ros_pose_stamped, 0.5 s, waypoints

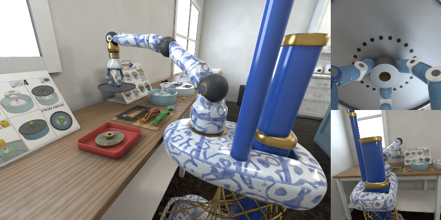R 638 -130 170, -1 0 -100, 0 100 0, 33, tips 0 -26 146, 21 12 146, -20 11 146. Base. Camera 12 592 360, 35 -86 -36, -92 -39 4
pose: {position: {x: 0.6385, y: -0.1301, z: 0.1698}, orientation: {x: -0.002, y: -1.000, z: 0.002, w: 0.003}}
gripper: {position: 0.0329}
thumb: {thumb_x: 0.0000, thumb_y: -0.0263, thumb_z: 0.1457}
index: {index_x: 0.0208, index_y: 0.0123, index_z: 0.1460}
middle: {middle_x: -0.0199, middle_y: 0.0113, middle_z: 0.1458}
base: {forward: 0.0000, left: 0.0000, turn_left: 0.000}

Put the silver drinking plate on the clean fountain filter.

pose: {position: {x: 0.5202, y: -0.2750, z: 0.1865}, orientation: {x: -0.002, y: -1.000, z: -0.004, w: 0.002}}
gripper: {position: 0.0180}
thumb: {thumb_x: 0.0000, thumb_y: -0.0093, thumb_z: 0.1384}
index: {index_x: -0.0015, index_y: -0.0012, index_z: 0.1336}
middle: {middle_x: 0.0024, middle_y: -0.0009, middle_z: 0.1333}
base: {forward: 0.0000, left: -0.0002, turn_left: 0.000}
